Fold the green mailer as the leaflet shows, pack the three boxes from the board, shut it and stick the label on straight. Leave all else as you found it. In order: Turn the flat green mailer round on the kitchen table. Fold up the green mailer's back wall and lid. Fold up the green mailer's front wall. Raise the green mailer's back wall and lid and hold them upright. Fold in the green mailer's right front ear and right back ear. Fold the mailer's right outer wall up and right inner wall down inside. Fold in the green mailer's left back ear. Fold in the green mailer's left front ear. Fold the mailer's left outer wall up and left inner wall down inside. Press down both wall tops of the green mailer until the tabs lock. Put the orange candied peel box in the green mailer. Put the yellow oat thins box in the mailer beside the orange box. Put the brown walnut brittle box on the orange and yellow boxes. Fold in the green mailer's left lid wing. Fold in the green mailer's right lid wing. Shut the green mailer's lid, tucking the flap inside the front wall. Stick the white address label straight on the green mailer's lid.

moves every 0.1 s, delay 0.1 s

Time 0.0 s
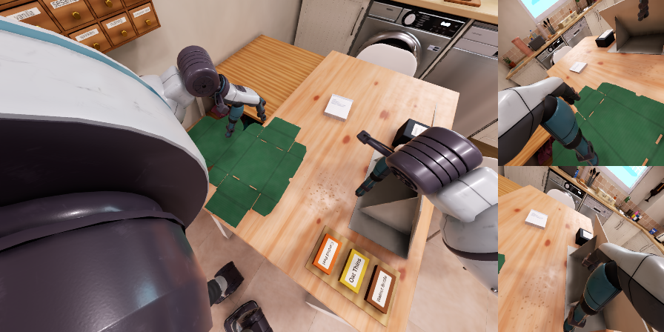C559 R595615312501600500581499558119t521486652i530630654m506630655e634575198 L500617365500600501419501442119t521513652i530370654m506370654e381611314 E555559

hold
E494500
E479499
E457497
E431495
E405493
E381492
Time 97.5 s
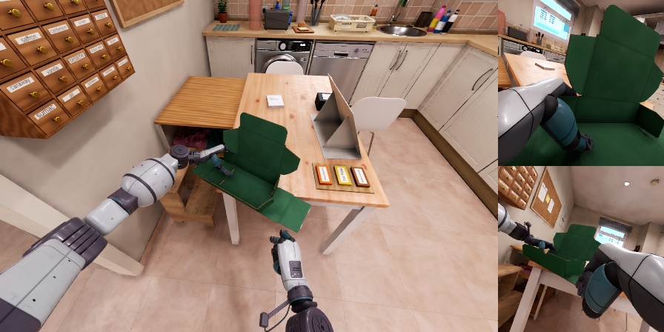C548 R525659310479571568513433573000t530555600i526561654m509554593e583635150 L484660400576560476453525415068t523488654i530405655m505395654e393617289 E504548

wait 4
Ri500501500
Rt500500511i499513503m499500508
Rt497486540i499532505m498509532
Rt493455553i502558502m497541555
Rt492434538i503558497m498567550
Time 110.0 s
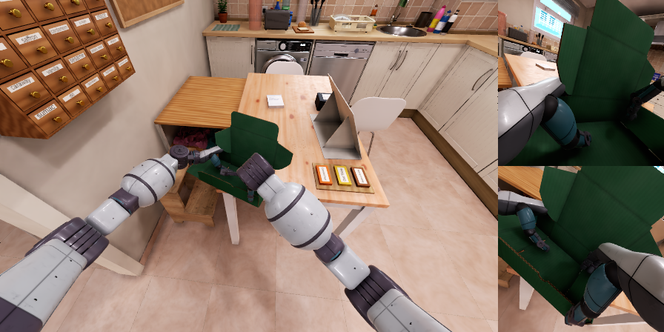C548 R509653364499600499528502596102t523497653i530619655m507620654e584640268 L484661401577559476454526415057t521479653i529407655m505395654e393617289 E504548

R502512500491507495500
R503513499491509494500t498504501
R505512498493510494500m498498501
R505509499495510497500
R507510499495509498500
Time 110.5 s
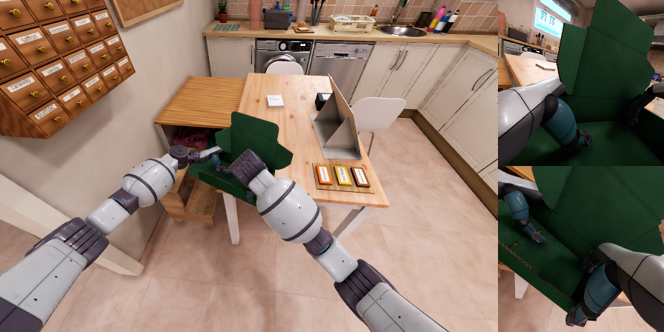C548 R510656363505599488540509591102t520497653i530619655m508620654e577640272 L484661401577559476454526415057t521479653i529407655m505395654e394617289 E504548

R507509499496507499500t501504501
hold
R505507500497504500500m495497500
Rt502502500m494497500 Li500502500
Li500504500
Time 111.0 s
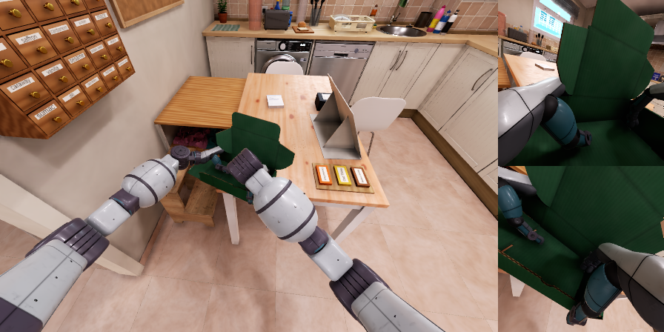C548 R511657362505599486545511589101t520498654i530619655m509620654e575640272 L485661400577560476454526415057t522478653i529407655m505395654e394617289 E504548

hold
Rt502502500m493496501
R505504499t502501500
R505503499m492496501
R506501499t502500501m492496501
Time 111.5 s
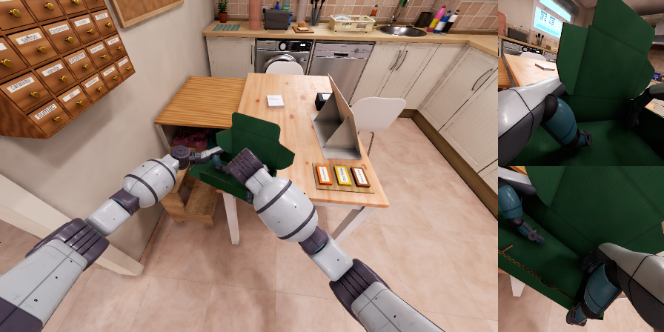C548 R511657362504599486545511589100t522499653i530619655m509620654e575640272 L485661400577560476454526415056t523478654i529409655m505395654e394617289 E504548

R506500499m491496501
R506499499t501499500
R506499499m491496500
Rt499500500
Rt499500500
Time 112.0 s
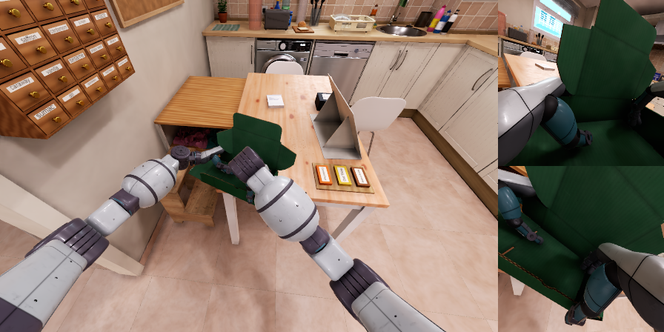C548 R512656362504599485545512588100t523497653i530619655m503617655e575640272 L485661400577560476454526415056t524478654i529410655m505395654e393617289 E504548

Rm496499499
Rm496500499
R502503500499501499500m497500499
R499505500501497498500m497501500
R497507499503494498500
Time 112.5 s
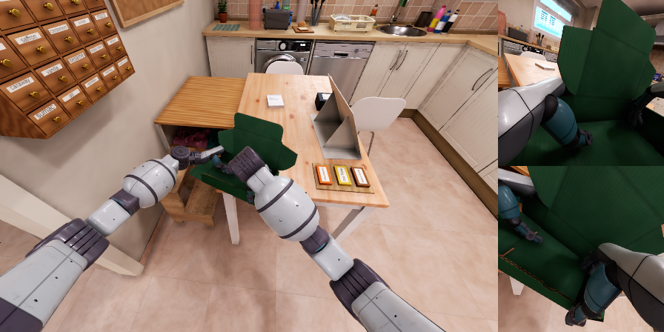C548 R512657362505599485543511589101t522497653i530619655m501617654e576640271 L485661400577559476454526415056t524478654i529410655m505395654e393617289 E504548

R496508499503493500500m501502500
R497509499502493501500m502502500e511501495
R499510498500494502500m503502500e512501494
R500509498500495503500m501501500
R500506499m501500500
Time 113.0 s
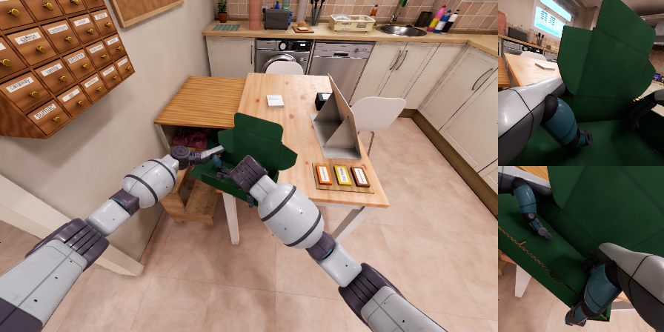C548 R510660360505599490532508595102t522497653i530619655m503620654e582640268 L485661400577559476454526415056t524478654i529410655m505395654e393617289 E504548

Rm502500500
hold
Rm502500500
Rm502500500
hold
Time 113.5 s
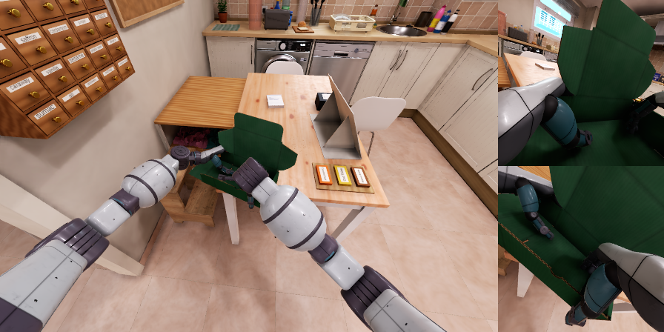C548 R510661360504599490531508595102t522497653i530619655m506620654e582640267 L485661400577559476454526415056t524478654i529410655m505395654e393617289 E504548

hold
R502501501499502499500
R505501500499503498500
R506501500499503498500m499500501
R506501499499504499500t499500500
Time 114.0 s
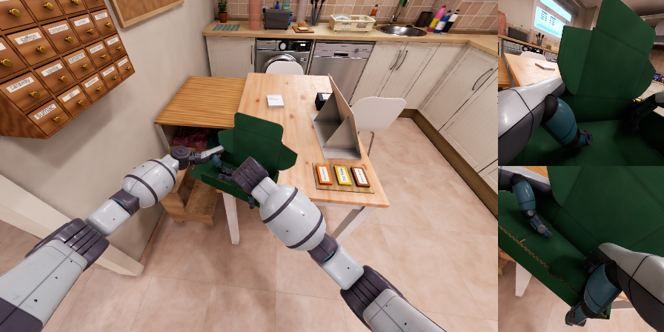C548 R512661360506599489534508594102t522497653i530619655m507620654e582640268 L485661400577559476454526415056t524478654i529410655m505395654e393617289 E504548

R505500499500504499500m498499500
R505500500500503499500
R506500499500503498500m496498500
R507500499500504498500
hold
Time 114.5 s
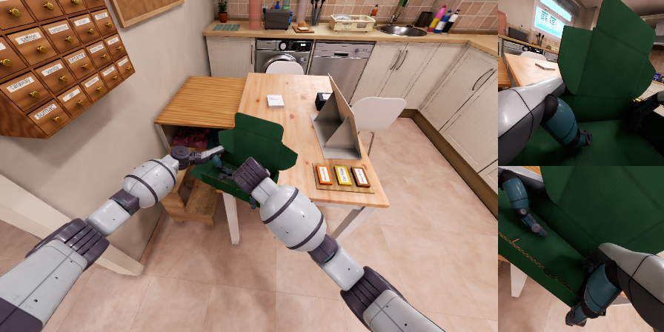C548 R514659359507599490538507592102t521497653i530619655m509620655e582641267 L485661400577559476454526415056t524478654i529410655m505395654e394617289 E504548

R505503500499503499500m495498500
R503503500m495498500
Rm494498500
Rm494497500
R503503500499500500500m493497500
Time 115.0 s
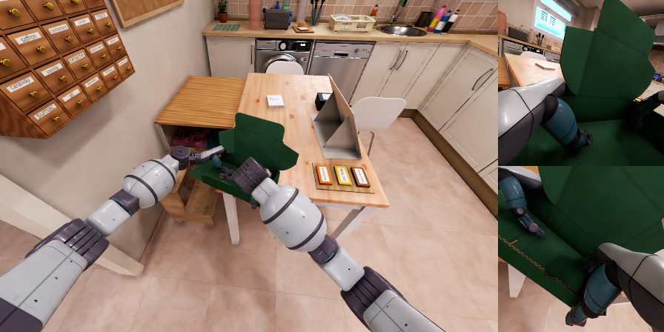C548 R514659359507599490539507592102t521497653i530619655m508620655e582641267 L485661400577559476454526415056t524478654i529410655m505395654e394617289 E504548

R501504501499495501500
R500505502499490502500m494497500 L498510500502499501500
R501505503500489502500 L498510500502498501500
R503504506500489502500m498498500 L497509499503496500500
R505502509500490501500m498500500e516493502 L497509499503494500500
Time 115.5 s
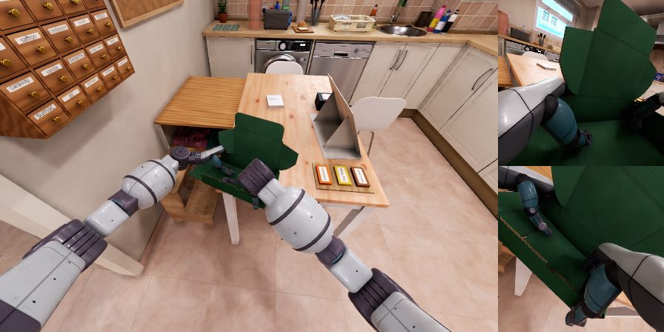C548 R514660360506599491522507597101t521496653i530619655m501617654e588640266 L484661400578560479457526414056t524479654i529410655m505395654e392618287 E504548

R508501510500492500500m501501500 L496509499502493500500
R509501511499492501500t500501500 L496509499502492500500
R509502511499492501500m502502500 L496509499502492501500
R509502511500492500500 L496509499502492501500e489502487
R508502511500492500500m501502500 L496509498502492500500
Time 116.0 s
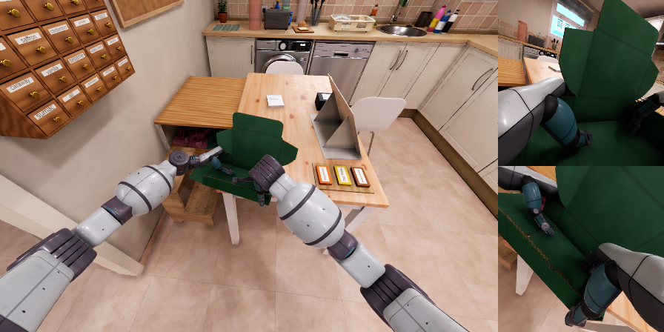C548 R518660365508599492506507600102t522496653i530619655m503618654e595636268 L483661400579560491470526408055t523478654i529410655m505395654e386618281 E504548

R508502512500492501500t499502500m502501500 L496509498502492500500
R508501513500492501500m502501500 L497509498502492501500
R507501513499492501500m502501500 L497509498501492501500
R507502512499492500500 L496509497501492501500
R507502512500492500500 L496509497502492501500
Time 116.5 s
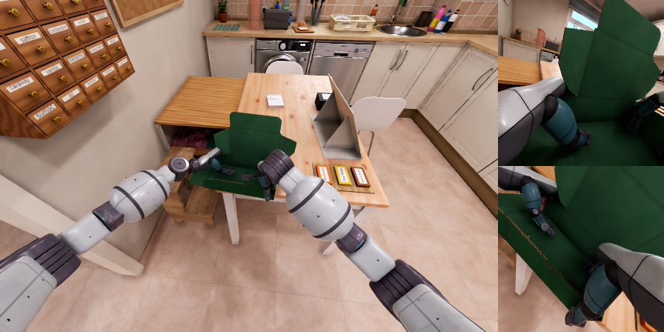C548 R522660370509599493491508599102t522496653i530619655m506620654e600633270 L482661400580560503484526405055t522477653i529410655m505395654e380616277 E504548

R506501511500493501500t498502501 L497509497502493501500
R504501508500496501500
hold
Rm499499500 L499509499501500501500
hold
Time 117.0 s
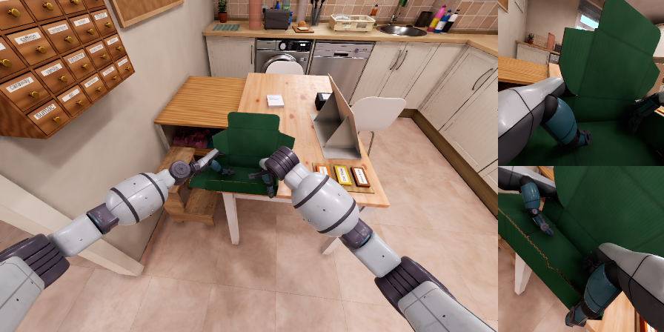C548 R523660373509599494485507599103t521496653i530619655m506620654e602631271 L481661400580559508491526404054t522477653i529409655m505395654e377613277 E504548

R500502502499500500500
R500503501
R500506499498500502500t499503500m499498500
R500509497498500503500
R500511498498500502500t500503500
R499509499
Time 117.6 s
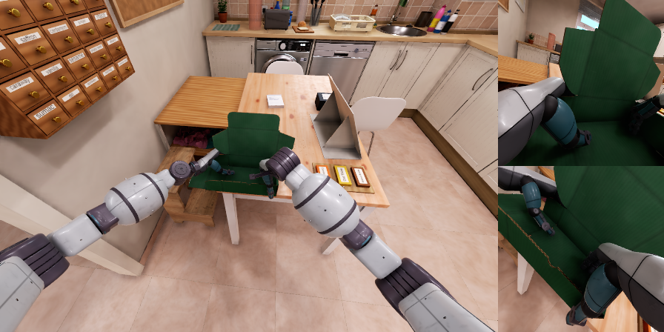C548 R523662372506600493485508598101t520498653i530619655m506619654e602632270 L481661400580559508491526404054t522477653i529409655m505395654e377613277 E504548

R499508499499500501500t501500500
Ri500501500
Rt501498500i501501500m501499501
Rt500498500
Rt500498500 L499507499t499499500m500502500
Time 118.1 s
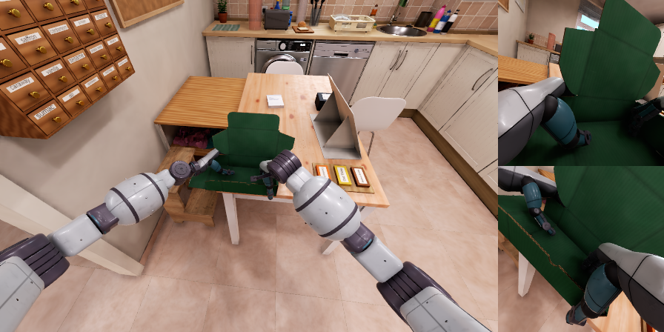C548 R523663372505600494485506599101t521498653i530619655m505619654e602632268 L481661400580559508491526404054t522477653i529409655m505395654e377613277 E504548

Rm501500501 L497501499t499497500m500506500
Rt500499500 L493493499t499497500m500509500
L487487501t499497500i500501500m500511500
Ri500501500 L481486503m500511500
Rt501501500m501501501 L474490504500500499500t500495499i500506499m500499500e491496492
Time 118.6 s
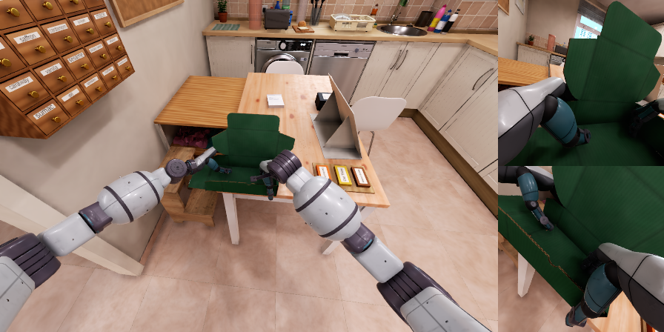C548 R523662372505600495485506599103t521496653i530619655m505618654e603632268 L476656400579560509490527404045t522473653i529408655m505408654e373610275 E504548

Ri500501500 L470493506498500498500t501486497i500512498m500498499e493497493
L467497511493499496500t501482496i500515497m500499499e496498497
Rm501502501 L468501515489498494500t501488497i500510498m501501499e499498502
Ri500499500e501497504 L469503518487497492500t499511502i500495501m500503501e502497507
L472504521486497491500i501490502m500505501
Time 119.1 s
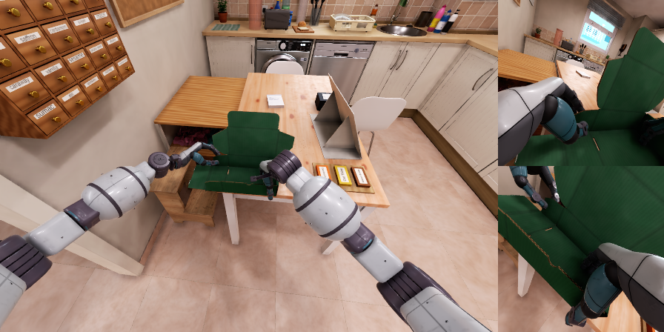C548 R523662372505600495485506599102t522496653i530620655m506618654e603632268 L459654405584554503495514401025t522459650i529420653m506407654e372609275 E504548

L479506526487500490500i500492502
Rt500501500 L489508529491502490500
Rm501502501 L503509530495504490500
L514507527497505491500
Rm501503501 L525504516499503495500
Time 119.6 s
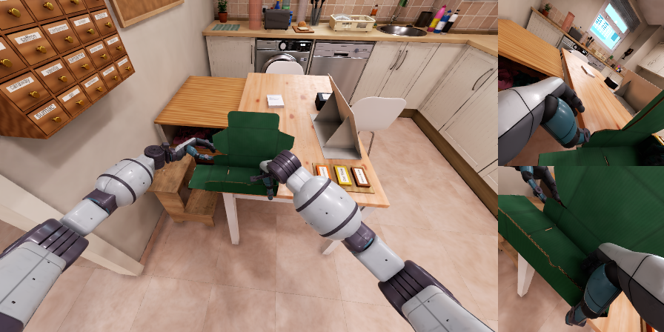C548 R523663372505600495485506599101t522497653i530619655m506619654e604632268 L455657419593536491491500400040t520472653i529412655m506412654e389613289 E504548

L529503506500501498500
L520503500
Lt501502501
L504502500t501502501
Rm501501502
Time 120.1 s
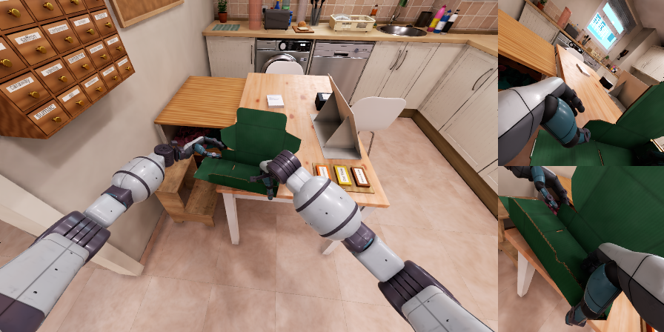C548 R523663372505600495485506599103t522497653i530619655m506621654e603632268 L463657421594534490489500401041t522473653i529412655m506412654e394615292 E504548

Rm501500502 Lt499500500
Rt499500500 Lt499499500
L499503501
hold
Rm500499501
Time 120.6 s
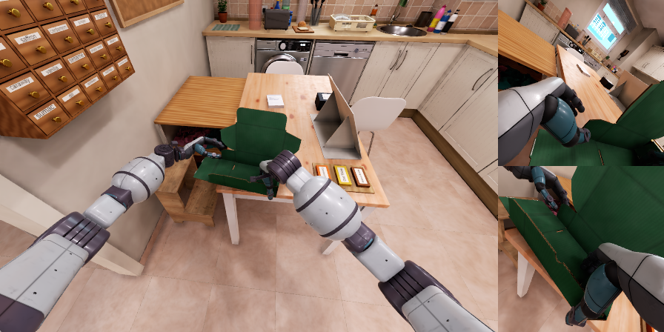C548 R523662372505600495485506599103t521497653i530619655m506621655e603632268 L463657421594534490490500401040t521472654i529412655m506412654e394615292 E504548

Rm500499500
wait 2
R500508499t500500501m500498501 L495488498500499500500e485494494
R500510498 L490471493500497500500e468488486
R500512497m500498501 L489460490500495500500
R500513497 L495459489500494499500
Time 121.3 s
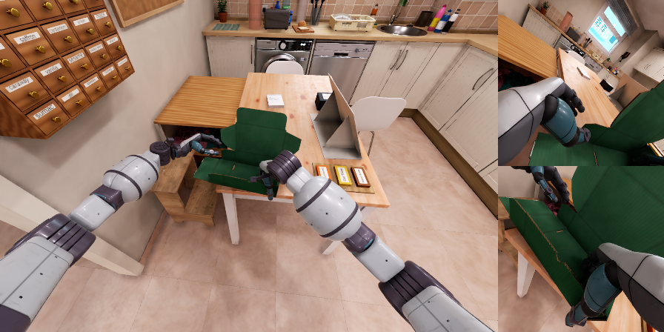C548 R523663372505600496484505599104t521496654i530619655m506621654e604632268 L460647418594534495494500400040t521472654i529412655m506412654e383611287 E504548

L503460491500493498500
R500513498t500501500 L510464492499493498500
Rm501496502 L518471494499493498500e480482495
L523479498500495498500e489484503
Rt500501499 L525488505500497499500e499489510
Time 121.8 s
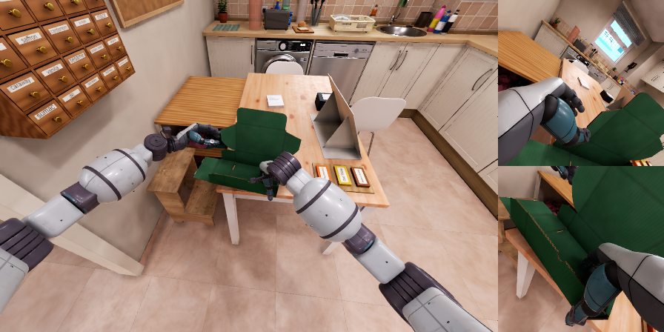C548 R523663372505600497485504599103t521496654i530619655m505621654e604632268 L467628414595531506507500400040t521472654i529412655m506412654e371602283 E504548

Ri499500500m501495502 L523495512500498499500e506493515
L516498519e513498517
Rm501495502 L508501526500499500500e518503517
Rm501495502 L504505530
Rm501495502 L503509531
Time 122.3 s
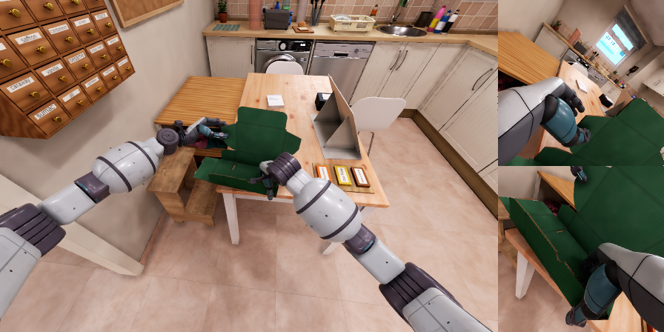C548 R523663372505600497485504599102t521497653i529619655m506621654e604632268 L474627425595531508509500400041t521473654i529412655m506412654e378602291 E504548

Rm501494502 L503510529t500499499
Ri501500500 L504511524
L501506511
Rt500500501m501494502 L496499497500500501500t500497499
L486498493500503501500
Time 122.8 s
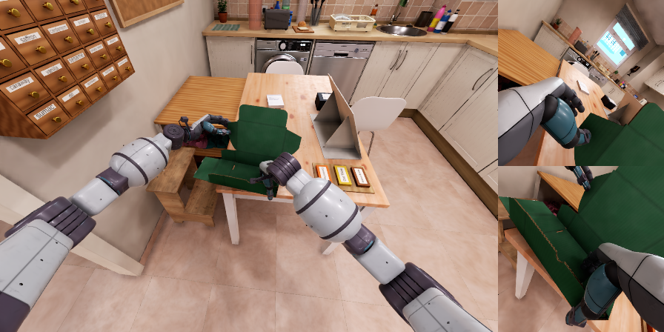C548 R523663372505600497485503599103t521497653i530619655m506620654e604632267 L474630432595531508508500400042t521474653i529412655m506412654e386604296 E504548

L478502497500506500500t500497500
Rm501493502 L476514505500509500500
L478526511500511500500t500498500e526503518
Rt501501500 L486537511500512499500t500499500e537501526
Rm500492502 L495543509500511500500t500501500
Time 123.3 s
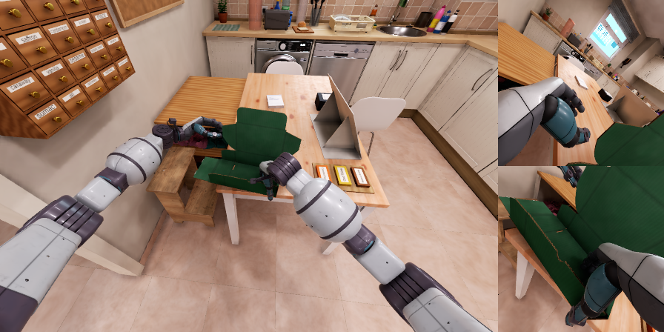C548 R523663372505600497485503599103t521496654i530619655m506620654e604632267 L463639433595531492492501400039t522471653i529412655m506412654e395606302 E504548

L506544504499509500500
L513537502500507500500
L520530498500506501500
L526523495500504502500
L520514496500502501500
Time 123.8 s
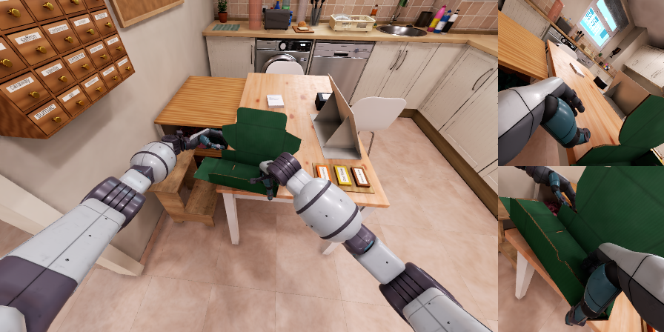C548 R523663372505600497484503599102t522497653i530619655m506620654e604632267 L471657432593530480479501402040t522472653i529412655m506412654e417605313 E504548

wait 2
Rt499500500
hold
Rm501492502
Rm501492501
L501502502
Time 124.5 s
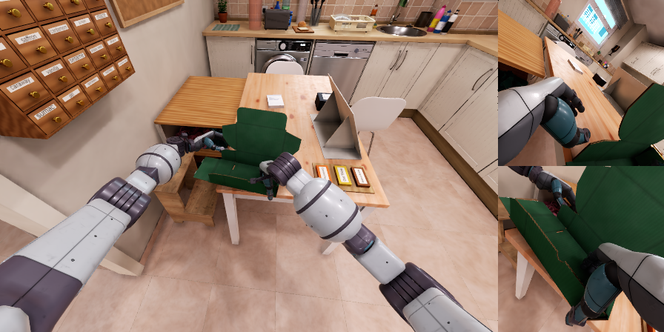C548 R523663372505600497484503599103t521497653i530619655m506620655e604632268 L473658432593531479478501402040t522472653i529412655m506412654e418606313 E504548

hold
L501501501
Rm501492502
Rt500501499
L500501497499501500500
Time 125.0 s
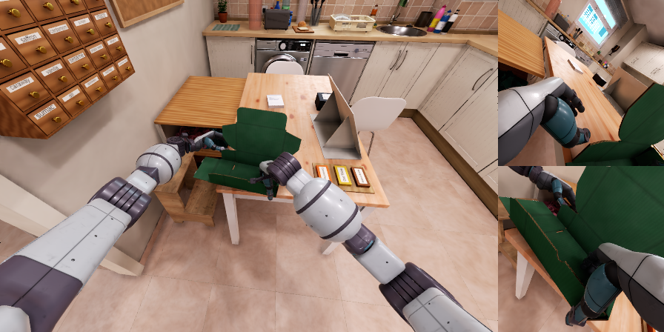C548 R523663372505600497484504599103t521497653i530619655m506620654e604632268 L473658432593531479478501402040t522472653i529412655m506412654e418606313 E504548

L500502485499503500500
L500502474500504500500
L502502469500504500500e468516473
Rt500500501 L506501471500503500500e471513474
L513502473500501499500e476514474
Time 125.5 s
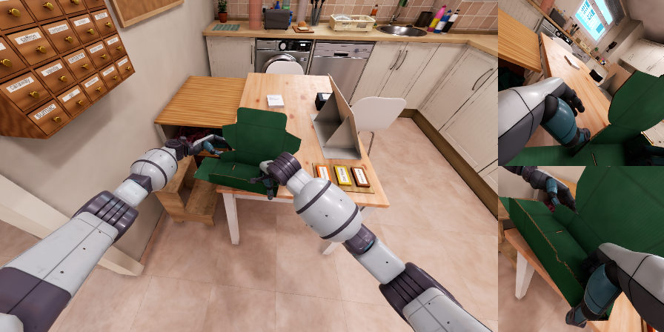C548 R523663372505600497485503599102t521497652i530619655m506620654e604632268 L474658420591532474473500404039t522471653i529412655m506412654e405612301 E504548

Rt500500501m501492502 L519502476500499499500t500503501
L523501481
L525499487500498500500t499503501
L526499491
L525499493t500501500
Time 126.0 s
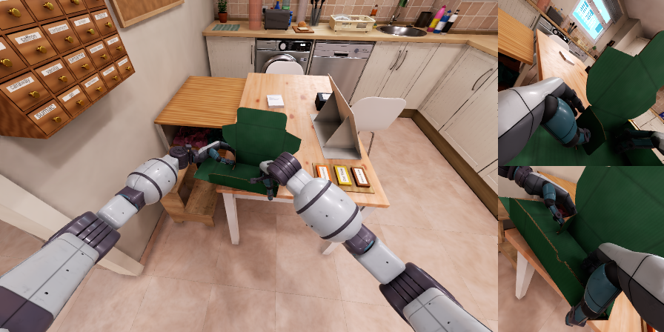C548 R523663372505600497484503599103t521496653i530619655m506620654e604632268 L485657410592532476475500403041t521473654i529412655m506412654e399618292 E504548

L524500494
Rm500491502 L520501495t501500500
L511502498t501499500
hold
Rt500501500
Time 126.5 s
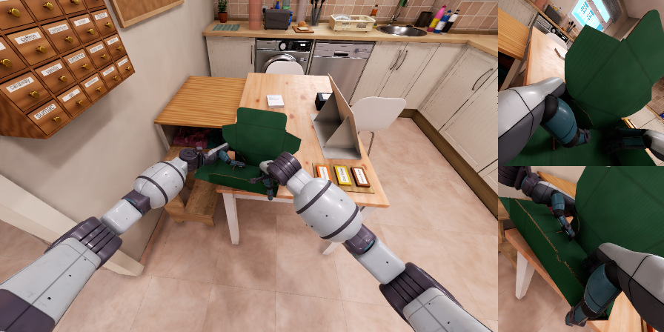C548 R523663372505600497484503599103t521496653i530619655m506620655e604632268 L494657407592531476475500403042t521474654i529412655m506412654e400620291 E504548

Lt501498500
Li500504500m500502500
L500501502t500499500i500508500m500506500
L500501503m500509500
Rm501491501 L501501503i500507500m500505500
L501501503i500502499m500505500
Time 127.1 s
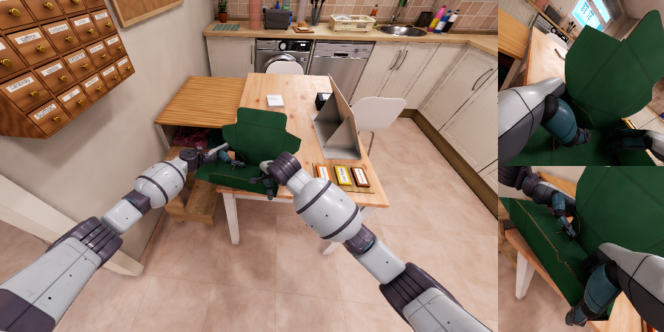C548 R523663372505600497484503599102t521497653i530619655m506619655e604632268 L494657407592531476475500403035t521473654i529418655m506419654e401620291 E504548

L501501503t500496499i500503499m500500499
L501501503t501486497i500508497m500503498
L501501503t502478495i500514496m500505498
L501501503t502477494i500516495m500506498
L500501503t501485496
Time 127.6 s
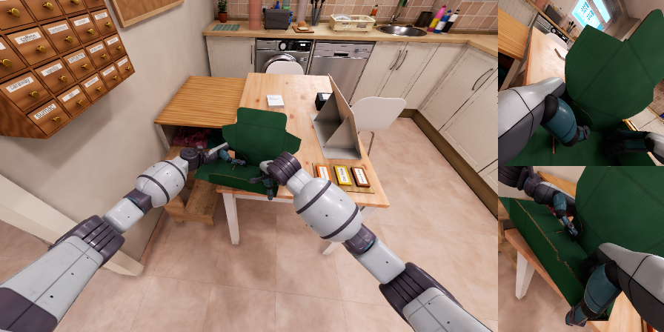C548 R523663372505600497484504599102t521497653i530619655m506619654e604632268 L495657408592531476475500403013t523459651i529426653m506424653e402619292 E504548

L500501503t500491498i500514496m500505499
L500501503e500497503
Rm500492502 L500501503i500513496m500504500
Li500511496m500503500
Lt499493499i500509498m500501501
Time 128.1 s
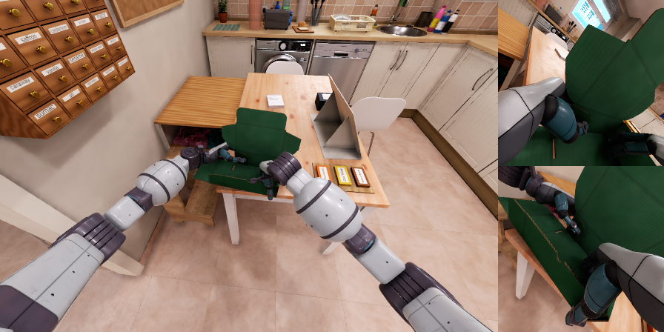C548 R523663372505600497484504599102t521497653i530619655m506619654e604632268 L495657409592531476475500403006t523457651i530430653m506431652e402619293 E504548

Lt499496499i499506498m500500501
Rm500493502 Lt498500500i499504499m500498501
L500502501t499500500i500502499m500499500
L498502500t500499500i501501500m500500499
L496502500t501499500i501500500
L494501500t501500500i500500499m500499500
L494501500i500500499
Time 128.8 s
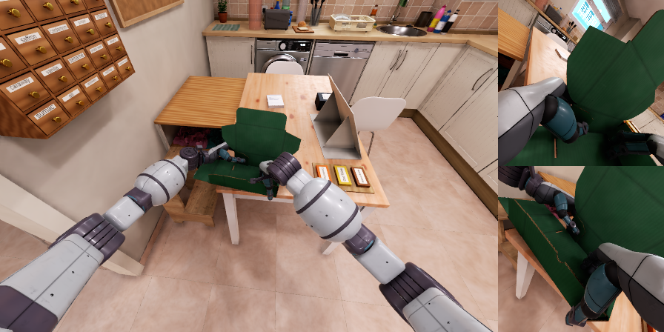C548 R523663372505600497484504599102t521497653i530619655m506619654e604632268 L493657409592531476475500403009t523458652i531428654m506429652e401619293 E504548

L494501499t500501499i500500499m500499500
L492501500500499500500t500504500i500498500m500497500
L487502501t499510500i500491499m500490500
L481502503t498515501i499487499m500488500
Rt500501501m500494502 L474501506t498515501i499487499m500487501
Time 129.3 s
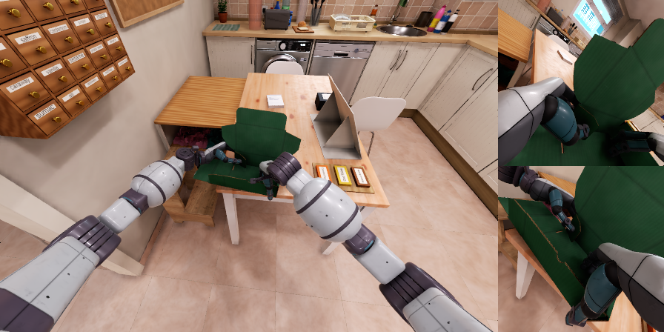C548 R523663372505600497484504599102t521497653i530619655m506619654e604632268 L487657409592532477476501403029t522468652i530418654m506419653e399619291 E504548

L468501507t499508501i499494501m500494502
Rm501494502 L463501505t500500501i500500501e489492500
L459502501t500496501i500503501m500501501e485492498
L456501496t500495500e481494492
L460502487499500501500t500496500e475496484
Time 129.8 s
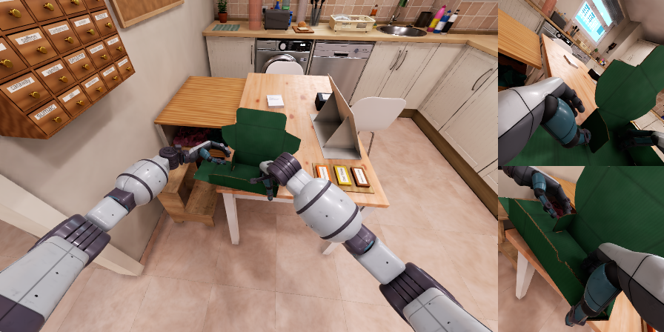C548 R523663372505600497484503599103t521496654i530619655m506620655e604632267 L467657409592532477476501403039t521473653i530414655m505414655e392616289 E504548

Rt501502500 L467499474500500503500e465496473
L475499462501500505500e458495463
L480497453501500505500e454491457
Rt500502499 L482497450501501506500e455487456
L484497450502501506500e458483457
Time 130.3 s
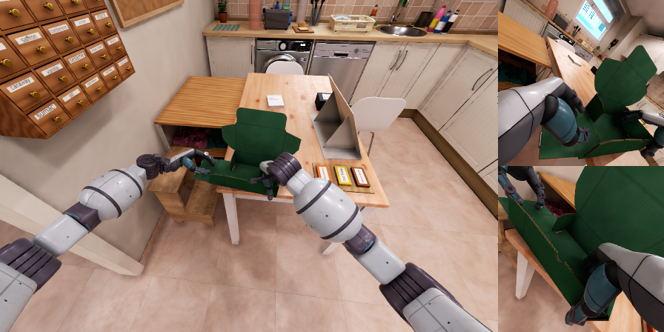C548 R523663372505600497484503599101t522497654i530619655m506619655e604632267 L454656391589539478476500403036t521470653i530414655m505414655e374612274 E504548

Rt499500499 L489498453501500505500e464481461
Rt499499500m500494502 L497499459500500504500e472483468
L507501466500499503500e481488476
L517503475500498501500e490495484
L523504482e497500491
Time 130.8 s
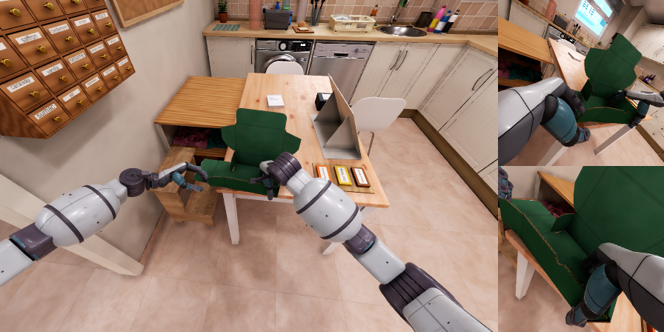C548 R523663372505600497485504599101t521497653i530619655m505617655e604632268 L453655367586547482479500402036t521470653i529415654m505414655e355603253 E504548

L517505491i501498500e500502498
Rt500500501m501498501
hold
Rm501499501 Li500501500
Rm501499502 L500501501500500500500
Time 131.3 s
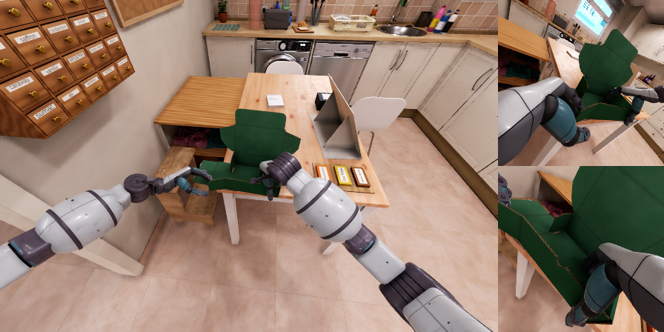C548 R523663372505600497485504599103t521495653i530619655m505617654e604632268 L457656364586547481479500402037t521470653i530412655m505414655e355603252 E504548

Rt500502500m501499502 L495501503500499500500i499502500
Rm501500502 L485501506i499503500
Rt500502500 L478501507500499500500
Rt500502500 L478500503500498500500i500503500
Rm501501502 L483500496i500501500
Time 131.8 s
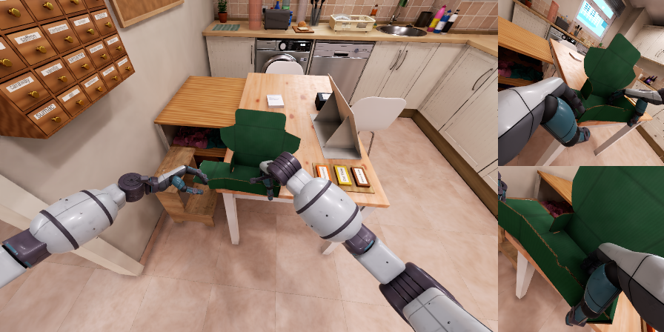C548 R523663372505600497485504599101t521497653i530619655m506617654e604632268 L450655366587547483481500402036t521470653i529415655m505414655e354602250 E504548

Rm501502502 L490500489
L497502484i500499500
Rm501503502 L502502482
L508502484499499500500e494493491
Rt500499500m501504501 L515502489e497495496
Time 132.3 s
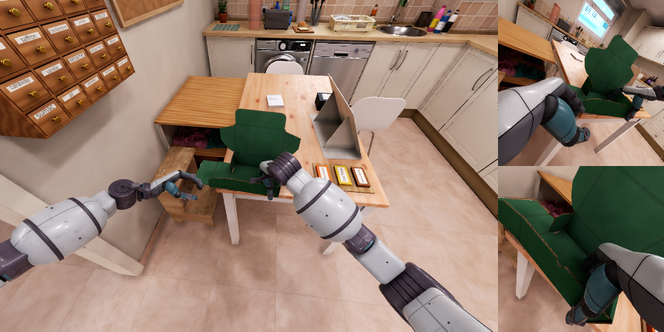C548 R523663372505600497485504599100t521498653i530619655m506617655e604632268 L449655358587547484482500402036t521470653i530414655m505414655e350599243 E504548

L521502494500499500500e500499501
L525503497500498500500e502502504
Rm501504502 L522502499500498500500e502502505
Le501501503
Ri499500500m501505502
